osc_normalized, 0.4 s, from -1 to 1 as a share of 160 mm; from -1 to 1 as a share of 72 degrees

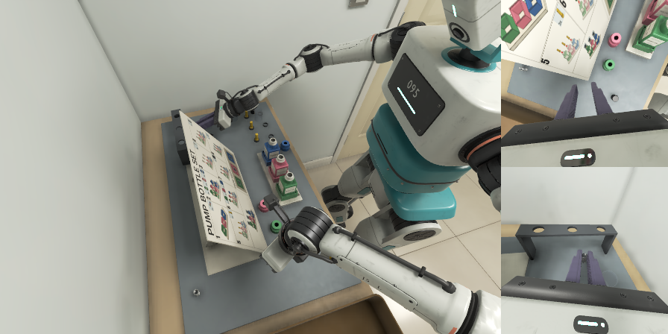R 755 -251 61, 87 0 -50, 0 -100 0, 13. L 483 274 118, 16 -18 -97, -73 -69 0, 34. Base. Camera 541 467 754, -1 -59 -81, -100 3 -1

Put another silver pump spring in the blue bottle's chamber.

[-0.366, 0.177, 0.287, 0.000, -0.001, -0.039, 0.85, 0.558, 0.335, -0.002, -0.067, -0.074, 0.102, 0.47, 0.000, 0.000, 0.000]
